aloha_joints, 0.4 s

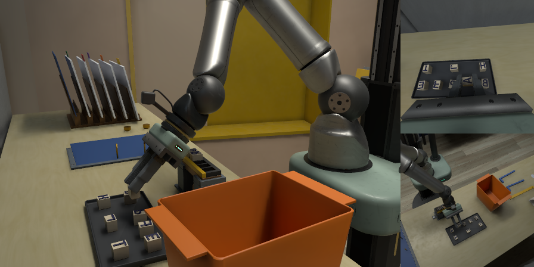R joints -128 -39 -116 131 54 -35 109, 568 19 69, 70 2 -71, 3 -100 0, 23. Torso joints 383. Camera 703 679 360, -37 -88 -28, -92 39 -2
[-2.241, -0.673, -2.016, 2.290, 0.943, -0.602, 1.902, 0.21, 0.383]

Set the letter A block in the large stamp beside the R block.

[-2.242, -0.634, -2.000, 2.294, 1.005, -0.615, 1.912, 0.13, 0.382]
